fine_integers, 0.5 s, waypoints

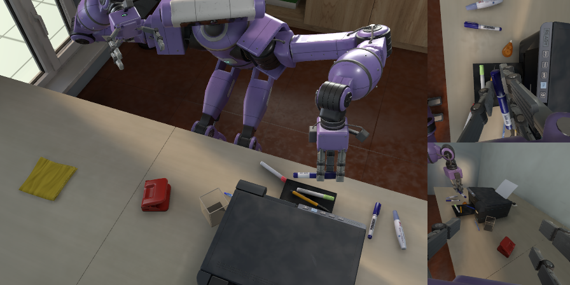R 448 -117 380, 61 74 -27, 78 -62 4, 128. L 541 519 196, 25 16 -95, 94 22 28, 18. Camera 1275 546 1211, -55 -30 -78, -40 91 -7
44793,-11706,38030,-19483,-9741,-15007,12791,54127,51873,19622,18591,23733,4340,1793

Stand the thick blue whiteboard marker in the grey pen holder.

44771,-11718,38034,-19474,-9744,-15007,12796,61204,40325,25917,22534,17964,10244,68
